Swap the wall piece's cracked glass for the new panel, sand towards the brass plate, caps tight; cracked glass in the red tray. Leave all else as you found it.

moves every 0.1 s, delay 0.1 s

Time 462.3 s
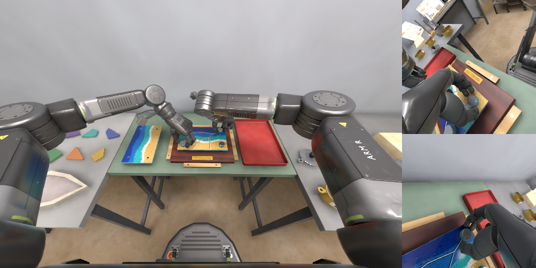C550 R523616357500600500582500557031t515524625i524569625m506570625r490540566l478539559e573555309 L481616337500600500408500538031t515476624i524430625m506430625r490459566l479461560e402556300 E500546

Rt500506500m500495500 Lt500496500i499505500
Ri500496500 Li500505500m500505500
R501498499500499500500t500505500i500496500m500495500 L500499499501499500500t500497501i500505500m500505500
R501498499500498500500t500502500i500496500m500495500 L500499499501498500500t500497501i500505500m500505500
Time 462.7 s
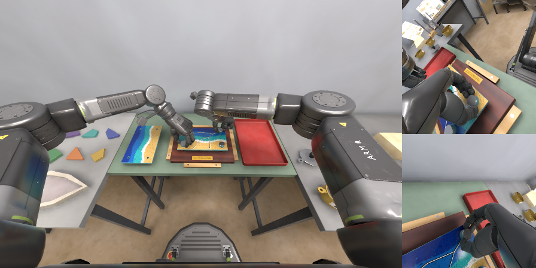C550 R523616357500600500582500557022t515529625i524565625m506565625r490540566l478539559e573555309 L481616336500600500408500538023t515473624i524435625m506435625r490459566l479461560e402556300 E500546

R501499499500496500500t500500499i500496500m500495500 L500499499500496500500t500496500i500505500m500505500
R501499499500490500500t500503499i499500500m500499499e505494499 L500499500500490500500t500498499i500502499m500501499
R500499499500482500500t500511497i499498499m500497498r500500499l501500499 L500499500500482500500t500492498i499504499m500504498r500500499l500500499
R500499499500469500500t501518495i499495498m500495497r500500497l501500497 L500499499500469500500t501485496i498507498m500506497r500500497l500500497e482487488
